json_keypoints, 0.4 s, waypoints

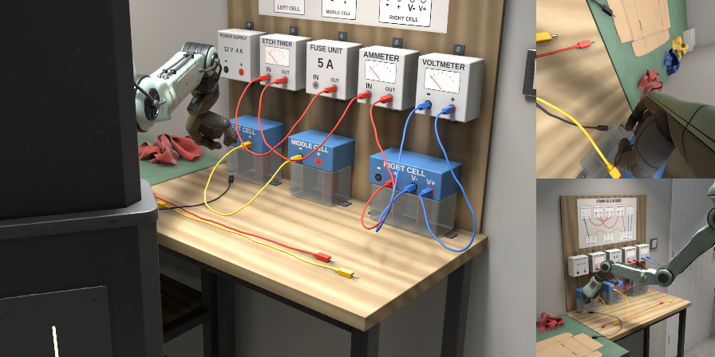R 680 -399 95, 4 -65 -76, 79 48 -38, 7, tips 22 37 129, 24 75 130, 8 52 89, -14 49 80. Base. Camera -955 -41 592, 91 -26 -33, -27 -96 0
{"arm": {"points": [675.5, -321.1, 185.7, 669.6, -405.9, 99.9, 691.1, -392.8, 89.7], "thumb": [22.1, 37.2, 128.7], "index": [23.6, 75.1, 130.3], "middle": [8.3, 52.0, 89.1], "ring": [-13.7, 48.6, 79.6]}, "base": [0.0, 0.0, 0.000]}

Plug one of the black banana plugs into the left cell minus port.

{"arm": {"points": [677.9, -322.5, 188.4, 667.5, -402.6, 98.6, 688.8, -389.3, 88.4], "thumb": [21.5, 37.2, 128.7], "index": [23.6, 75.0, 130.2], "middle": [8.3, 52.2, 88.9], "ring": [-13.7, 48.6, 79.8]}, "base": [0.1, 0.0, 0.000]}
